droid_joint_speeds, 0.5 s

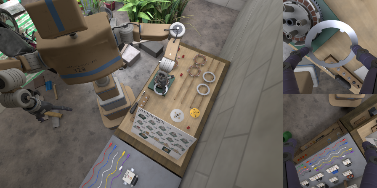R joints 143 27 -112 105 -84 46 72, 339 -227 1274, 0 0 -100, 0 100 0, 126, tips 0 -74 146, 0 74 147. L joints 94 72 -111 119 -74 -8 -47, 284 423 977, 1 0 -100, 100 -5 1, 86, tips 0 53 146, 0 -49 147. Torso joints 629. Base. Camera 678 147 1961, -37 11 -92, 36 93 -4

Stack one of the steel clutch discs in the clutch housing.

[0.00, 0.00, -0.01, -0.01, 0.00, 0.00, -0.01, 0.00, 0.000, 0.000, 0.000, 0.000, 0.000, 0.000, -0.04, 0.66, 0.03, 0.26, -0.06, -0.11, -0.10, 0.44, 0.000, 0.000, 0.000, 0.000, 0.000, 0.000, 0.000, 0.000, 0.000, 0.000]
